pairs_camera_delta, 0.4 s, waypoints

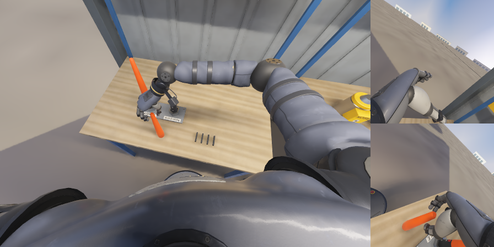R -150 -36 595, 0 45 89, -92 34 -17, 37, tips 15 21 124, 24 73 125, 6 73 125, -10 40 66, -22 39 60. L -503 -157 231, 2 -69 73, 100 4 1, 96, tips 15 12 123, 21 -106 124, 4 -106 125, -13 -107 122, -28 -104 102. Base. Head -8 64. Camera 747, 0 -44 -90

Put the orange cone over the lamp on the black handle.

R: position x=+0 y=+8 z=+16 rotation rx=+0.7 ry=+0.4 rz=+0.6 grip=-7 thumb thumb_x=+0 thumb_y=+3 thumb_z=+0 index index_x=+0 index_y=-2 index_z=+0 middle middle_x=+0 middle_y=-3 middle_z=+0 ring ring_x=+0 ring_y=+0 ring_z=-1 little little_x=+1 little_y=+0 little_z=+0 | L: position x=+0 y=+0 z=+0 | base forward=+0 left=+0 turn_left=+0.0
